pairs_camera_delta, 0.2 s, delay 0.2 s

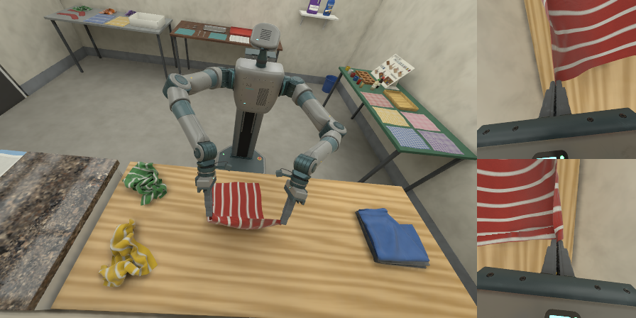R -121 223 729, 2 97 24, -7 24 -97, 3. L 192 262 747, -26 93 24, -1 -25 97, 2. Base. Camera 1752, 11 -63 -77

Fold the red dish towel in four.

R: position x=-1 y=+7 z=-6 rotation rx=-0.7 ry=-0.1 rz=+0.1 grip=+3 | L: position x=-1 y=+7 z=-6 rotation rx=-1.1 ry=-0.4 rz=-0.2 grip=-2 | base forward=+0 left=+0 turn_left=+0.0
